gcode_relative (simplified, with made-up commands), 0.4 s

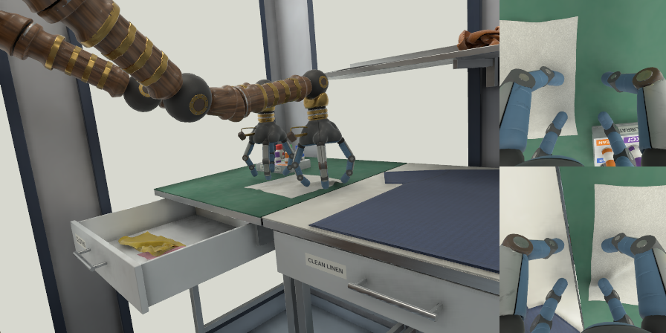R 841 -176 834, -1 -6 -100, 77 63 -4, 89, tips 0 -55 179, 54 0 179, 0 54 179, -54 0 179. L 862 93 833, 0 5 -100, -65 76 3, 89, tips 0 55 179, 54 0 179, 0 -54 179, -54 0 179. Base. Camera 1 -883 1083, 61 77 -17, 77 -63 -11

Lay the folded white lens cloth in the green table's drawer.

T1 G91 G1 X-0.7 Y-5.3 Z-0.3 A0.0 B0.0 C0.0 S101.0
T1 M100 (thumb) 0.0 -5.2 0.1
T1 M100 (index) 5.3 0.0 0.1
T1 M100 (middle) 0.0 5.3 0.1
T1 M100 (ring) -5.3 0.0 0.1
T2 G91 G1 X0.6 Y6.2 Z0.3 A0.0 B0.0 C0.0 S101.0
T2 M100 (thumb) 0.0 5.1 0.1
T2 M100 (index) 5.3 0.0 0.1
T2 M100 (middle) 0.0 -5.1 0.1
T2 M100 (ring) -5.2 0.0 0.1
